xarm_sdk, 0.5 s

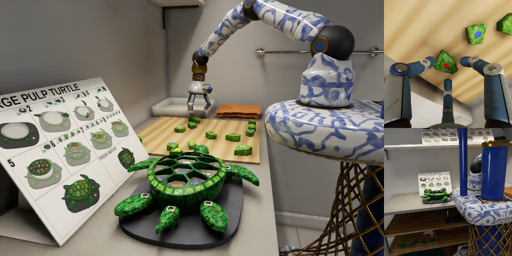R 530 -316 858, 7 12 -99, 95 30 10, 51, tips 0 -34 147, 29 17 147, -29 17 146. Base. Camera 272 847 1149, 22 -93 -29, -97 -23 -1
arm.set_servo_cartesian([529.7, -315.7, 858.2, 173.9, -5.2, 108.3])
arm.set_gripper_position(307)
arm.move_thumb(0.0, -34.2, 146.6)
arm.move_index(28.9, 17.0, 146.5)
arm.move_middle(-28.8, 16.6, 146.2)
base.move(0.0, 0.0, 0.0)

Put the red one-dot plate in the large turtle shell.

arm.set_servo_cartesian([530.4, -319.5, 836.2, 173.9, -5.1, 108.4])
arm.move_thumb(0.0, -34.3, 146.4)
arm.move_index(29.2, 17.2, 146.6)
arm.move_middle(-28.5, 16.6, 146.4)
